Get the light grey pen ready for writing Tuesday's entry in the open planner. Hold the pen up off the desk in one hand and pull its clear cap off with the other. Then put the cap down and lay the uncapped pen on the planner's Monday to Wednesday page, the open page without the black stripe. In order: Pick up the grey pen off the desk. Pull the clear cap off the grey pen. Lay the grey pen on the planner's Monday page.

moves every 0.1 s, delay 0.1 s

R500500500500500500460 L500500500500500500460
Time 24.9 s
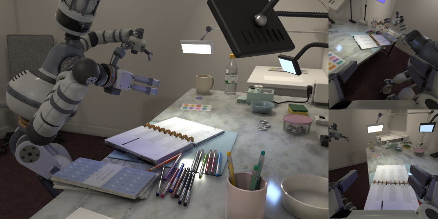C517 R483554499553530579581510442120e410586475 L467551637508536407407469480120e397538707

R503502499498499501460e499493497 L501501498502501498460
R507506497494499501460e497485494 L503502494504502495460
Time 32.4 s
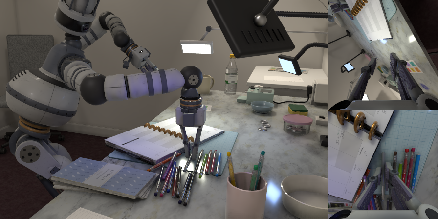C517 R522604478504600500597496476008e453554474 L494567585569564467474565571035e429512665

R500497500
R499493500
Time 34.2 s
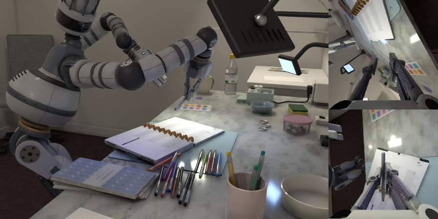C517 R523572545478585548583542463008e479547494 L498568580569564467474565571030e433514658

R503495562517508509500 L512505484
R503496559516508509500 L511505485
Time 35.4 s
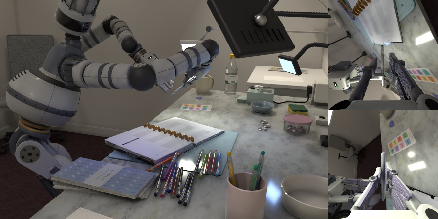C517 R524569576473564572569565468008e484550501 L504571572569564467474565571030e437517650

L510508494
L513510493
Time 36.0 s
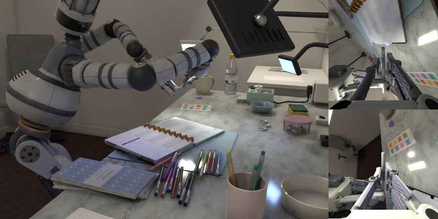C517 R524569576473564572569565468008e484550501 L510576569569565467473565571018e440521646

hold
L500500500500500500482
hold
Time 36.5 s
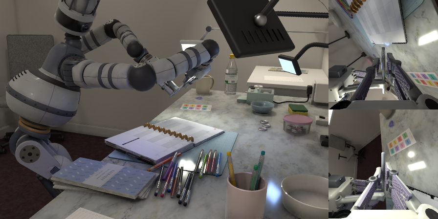C517 R524569576473564572569565468008e484550501 L510576569569565467473565571010e440521646

hold
hold
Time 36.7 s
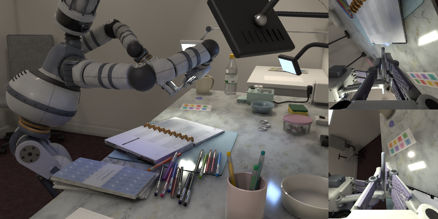C517 R524569576473564572569565468008e484550501 L510576569569565467473565571010e440521646

hold
L498501498
L496502496
L493504493
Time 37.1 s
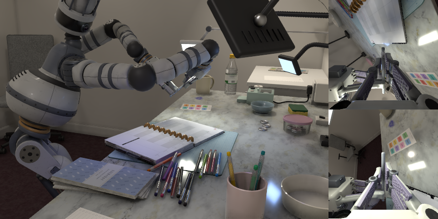C517 R524569576473564572569565468008e484550501 L510576569569564468473565571010e440521645

L489506490
L484509485500501500500
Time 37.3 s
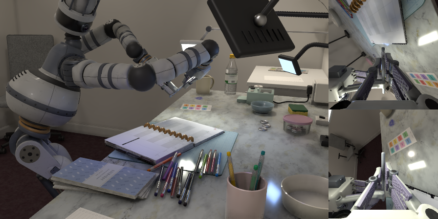C517 R524569576473564572569565468008e484550501 L508577567569565467473565571010e440521644

L484509486
L482511484
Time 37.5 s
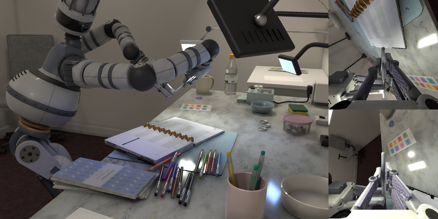C517 R524569576473564572569565468008e484550501 L505579564569564467473565571010e440521642

L483511485e503505490
L487508488e504508493
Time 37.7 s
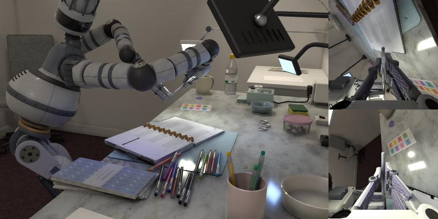C517 R524569576473564572569565468008e484550501 L501581561569564467474565571010e440521640

L491505492e504508497
L495503496e503506499
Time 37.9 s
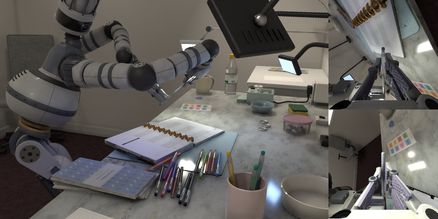C517 R524569576473564572569565468008e484550501 L499582559569564467473565571010e441523639

hold
hold
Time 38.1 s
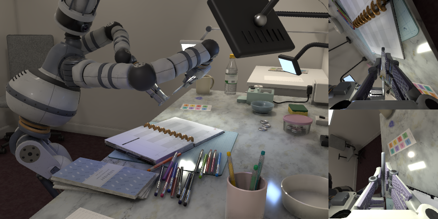C517 R524569576473564572569565468008e484550501 L499582559569564467473565571010e442524639

hold
hold
R500500498499499499500 L500501508501499504500
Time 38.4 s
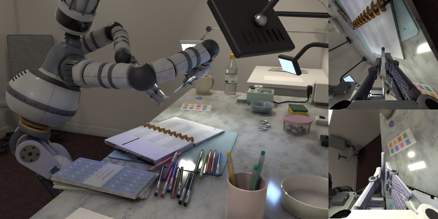C517 R524569576473564572569565468008e484550501 L499582559569564467473565571010e442524639

R500501495497497498500 L499503518501497509500
R500505487493493494500 L500506532502494516500
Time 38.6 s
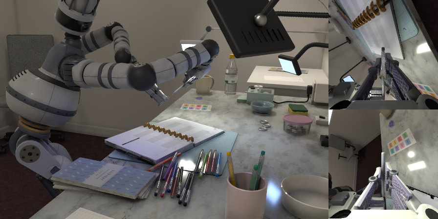C517 R524569575473565571570564468008e484550501 L499583560568567468471564571010e441523641

R500509477488488490500 L501509542504492522500
R499512467483483485500 L506514545505490526500e504512517
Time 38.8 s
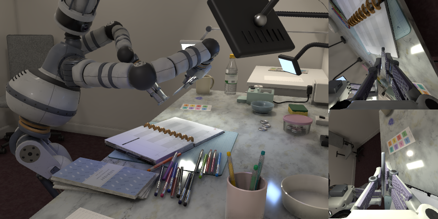C517 R524570573473570566574559469008e484549501 L499584567561574472461559571010e441523645

R499514460480479482500 L511520543505489528500
R497518458478477481500 L516526538504489528500
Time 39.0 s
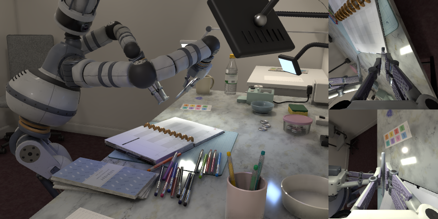C517 R524573566474580555584547472008e484547501 L500587576548585478446548569010e442527648

R494521457477477481500 L519528533504490527500
R490527459477476481500e490503484 L516528526503493521500
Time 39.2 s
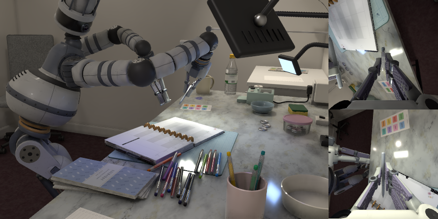C517 R524577558478589539593532480008e483546499 L503592583532593483434535566010e445533646

R488529461478477482500e486507479 L512526519503495514500
R488530466480480484500e485508479 L507522513502497507500
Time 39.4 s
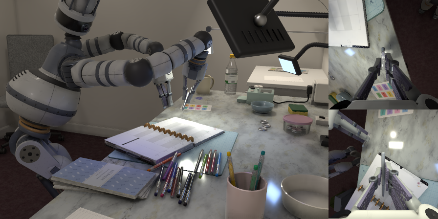C517 R522582550485596522598517491008e480548495 L506597588520597485427525563010e446538643

R489530472483484486500e484507481 L503517508
R493530482489489492500e488509488 L501512504
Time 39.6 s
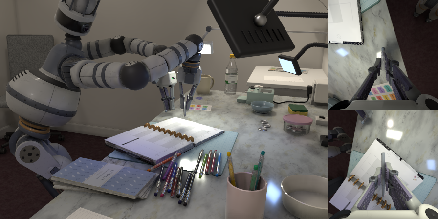C517 R519588543495600508600505502008e477549491 L507601591515598487424520562010e447541642

R496528491495494496500 L501506501500500499510
R499521496 L501502500500500500509
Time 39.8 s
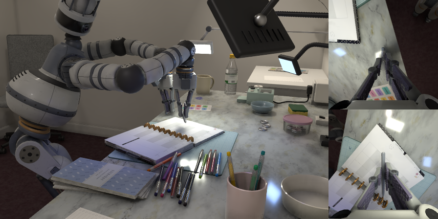C517 R518594540499600501600501509008e475551489 L507603591516598487424521562010e447541642

R499515499 L500501500
R500507500500500500500
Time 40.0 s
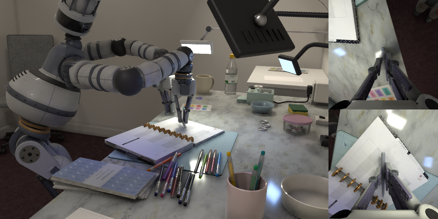C517 R518598539500600500600500510008e475551489 L508604591516598487425521562019e447542642

R500503500
hold
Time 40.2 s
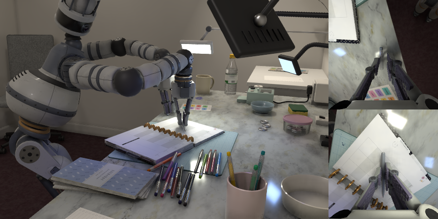C517 R518599539500600500600500510008e475551489 L508603591516598487425521562019e447542642

hold
hold
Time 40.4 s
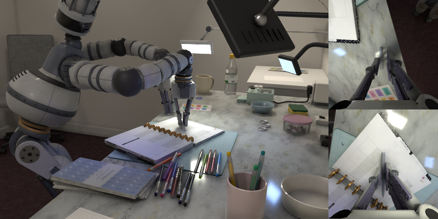C517 R518599539500600500600500510008e474551489 L508603591516598487425521562019e447542642

hold
R500502500 L499497501
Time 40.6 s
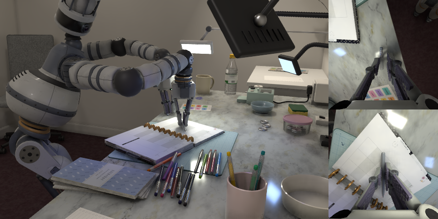C517 R518599539500600500600500510008e474551489 L508604591516598487425521562019e447542642

R500505500 L499493501
R500506500 L500487500
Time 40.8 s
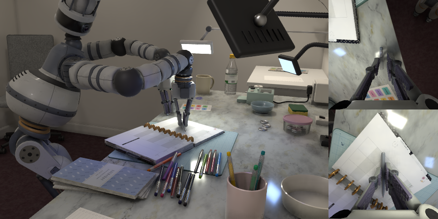C517 R518600539500600500600500510008e474552489 L507602591516598487425521562019e447541643

R500504501499500499512 L500485500
R500502501 L500489500
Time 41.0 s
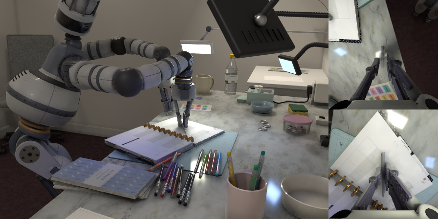C517 R518601539500600500600500510008e474552489 L507599591516598487424521562019e447539642

R500501500500500500500 L500495500
hold
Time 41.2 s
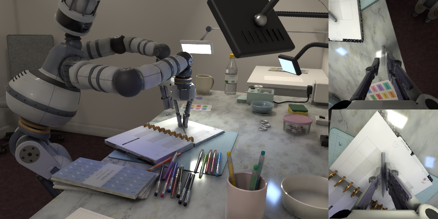C517 R518601540501600500600500510012e475552489 L507598591516598487424521562019e447539642

hold
hold
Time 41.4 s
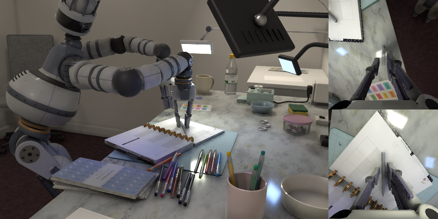C517 R518601539500600500600500510020e474552489 L507598591516598487424520562019e447539642

R499500500 L500500500500500499521
R499497500 L499499500500500498500
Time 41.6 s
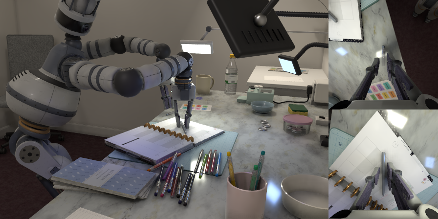C517 R518601539500600500600500510020e474552489 L507598591516598487425521562019e447539642

R500494500 L498496501499500496500
R500487500501500499500 L496491502497500493500
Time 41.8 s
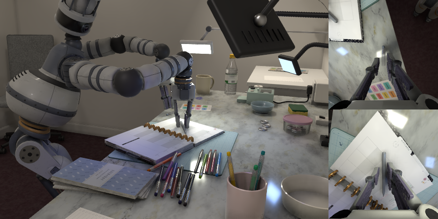C517 R518600539500600500600500510020e474552489 L507598591518597487425523562019e446537644

R500482501503500497520 L494487504495500489500
R500477501506500494500 L491484504494500485500e489483538
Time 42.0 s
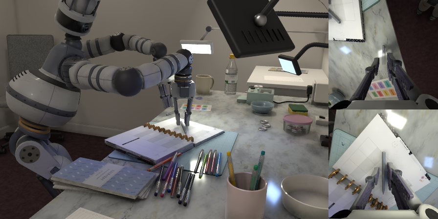C517 R518597540502600501599498510020e474551488 L506595592525595484427530561036e445534649

R501475501509500491500 L489482504494500484500
R501475501511500488500 L488481504494500483500
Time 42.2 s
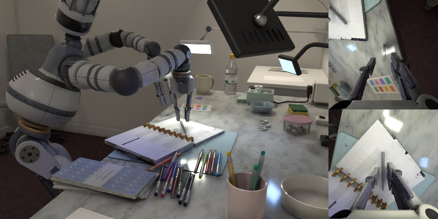C517 R518592540507599507599492510020e471550486 L504592593536591480431540560040e442531657

R501476501512500488500 L489483504494500485500
R501481501510500490500 L491487503495501489500
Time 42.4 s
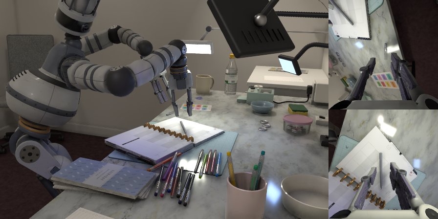C517 R518587540516598515598483508040e467550482 L502588593546586477436550558040e439526662

R501487501508500493500 L494491502496501493500
R501494500 L497496501498500496500
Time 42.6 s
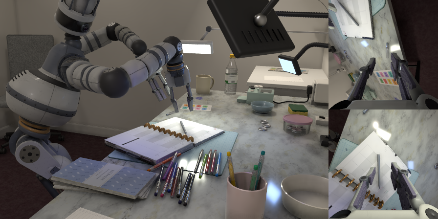C517 R518584540521596520597477507040e464551480 L500586594551582474439555557040e437525665

hold
hold
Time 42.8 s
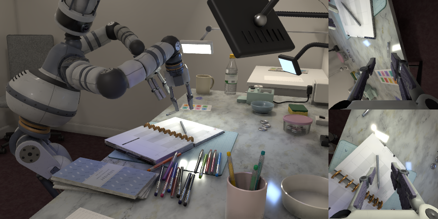C517 R518583540522595522597476507040e464551480 L500586594552581474440557556040e436524666

hold
hold
